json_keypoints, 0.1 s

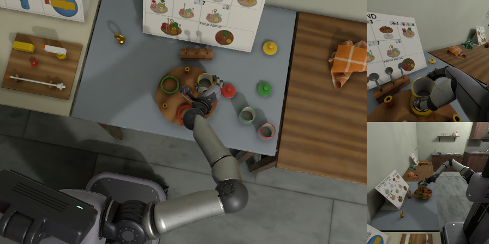R 569 -281 107, 60 37 -71, 52 -85 0, 48, tips 12 8 105, 20 68 105, 5 69 105, -8 36 47. Base. Camera 159 -289 1411, 19 4 -98, 20 -98 0
{"arm": {"points": [497.8, -324.9, 192.1, 551.7, -251.6, 106.8, 587.2, -309.5, 106.6], "thumb": [12.4, 8.0, 104.6], "index": [19.8, 68.1, 105.2], "middle": [5.2, 69.0, 104.9], "ring": [-8.3, 35.7, 47.2]}, "base": [0.0, 0.0, 0.000]}

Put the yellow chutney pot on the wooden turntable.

{"arm": {"points": [497.2, -325.0, 179.8, 555.3, -257.8, 94.8, 583.2, -303.2, 94.7], "thumb": [13.5, 25.9, 102.6], "index": [18.9, 58.7, 104.3], "middle": [5.2, 60.3, 103.2], "ring": [-8.2, 35.3, 47.6]}, "base": [0.1, 0.0, 0.000]}
